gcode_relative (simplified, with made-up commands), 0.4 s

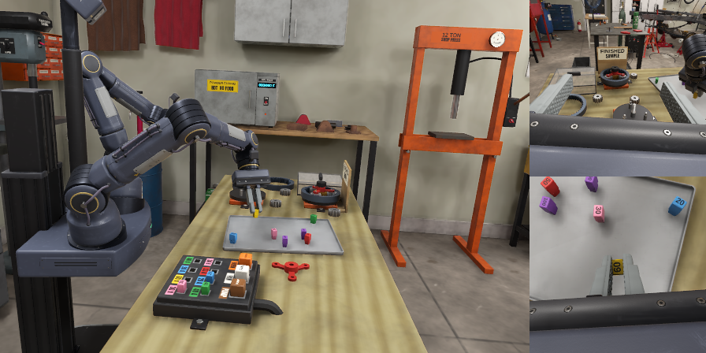R 522 -125 66, 15 -56 -81, -97 -26 0, 13. L 361 273 265, 94 -34 -7, -35 -94 -6, 110. Base. Camera 411 -1292 472, 11 96 -25, 99 -10 5

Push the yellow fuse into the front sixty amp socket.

T1 G91 G1 X-36.0 Y-80.9 Z11.1 A-0.1 B-0.3 C-5.3 S0.0
T2 G91 G1 X0.0 Y-0.3 Z0.1
